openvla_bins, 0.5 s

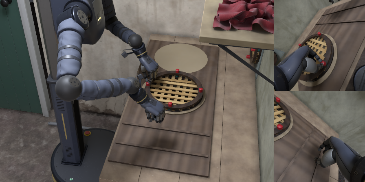R 83 131 1670, 1 77 64, 98 12 -16, 14, tips 15 26 124, 15 67 126, 6 43 74, -10 40 66, -21 39 60. L 60 -55 1975, 1 78 63, -74 -42 52, 0, tips 15 -39 124, 16 -57 125, 6 -44 74, -10 -40 66, -21 -39 60. Base. Camera 1285, -1 -77 -63

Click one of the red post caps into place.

128 128 128 128 128 128 37 128 128 128 128 128 128 128 128 128 128 128 128 128 128 128 128 118 119 128 128 128 1 128 132 129 128 124 129 128 128 128 128 128 128 128 128 128 128 128 128
